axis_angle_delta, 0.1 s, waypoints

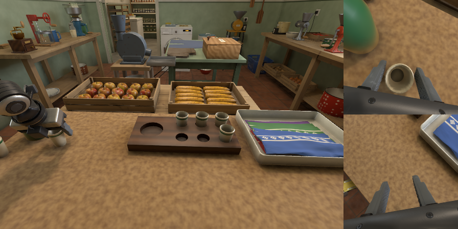R 376 -265 934, 12 40 -91, 95 -30 0, 46. L 438 492 819, 45 21 -87, 42 -91 0, 56. Base. Head 15 33. Camera 126 23 1167, 81 22 -54, 26 -97 0

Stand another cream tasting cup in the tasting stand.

right position: 0.0 0.0 0.0; rotation: -0.32 -0.07 0.94 0.5
left position: 0.0 0.0 0.0
base: 0.0 0.0 0.0
head: -0.5 0.0
